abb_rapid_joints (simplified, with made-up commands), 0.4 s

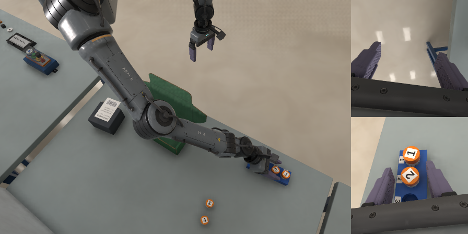R joints 37 45 -73 49 5 -19 -89, 630 -537 47, 73 -29 -62, -36 -93 0, 56. L joints 87 5 -109 96 -69 -5 -54, 391 -30 208, 0 -4 -100, -81 -59 2, 94. Torso joints 573. Base. Camera 282 -748 932, -3 48 -87, 100 -6 -7
T_ROB_R: MoveAbsJ [36.8,45.0,-73.5,49.2,4.7,-19.0,-88.9], v10, fine, tool0;
T_ROB_R: g_MoveTo 55.8;
T_ROB_L: MoveAbsJ [86.9,5.4,-108.7,96.4,-69.3,-4.9,-53.6], v10, fine, tool0;
T_ROB_L: g_MoveTo 94.0;
Set_torso [573.4];
Set_base [0.0,0.0,0.0];

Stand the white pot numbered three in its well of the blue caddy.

T_ROB_R: MoveAbsJ [33.6,58.1,-71.9,70.6,3.8,-27.9,-86.8], v300, fine, tool0;
T_ROB_L: MoveAbsJ [86.9,5.5,-108.7,96.5,-69.4,-4.9,-53.5], v10, fine, tool0;
Set_base [0.1,0.0,0.0];
